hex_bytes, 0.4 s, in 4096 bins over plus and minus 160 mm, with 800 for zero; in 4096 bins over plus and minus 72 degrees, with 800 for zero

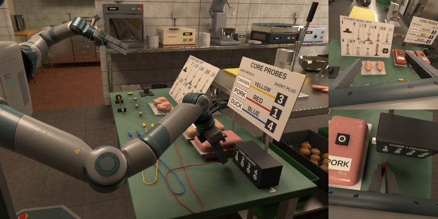R 219 506 745, 45 88 13, 28 0 -96, 10. L -205 200 1289, 89 45 1, 19 -35 -92, 128. Camera 1309, 0 39 92, 100 -1 0

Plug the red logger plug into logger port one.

8857EC8587F57FE80EFFC8007FE7FF800800800000
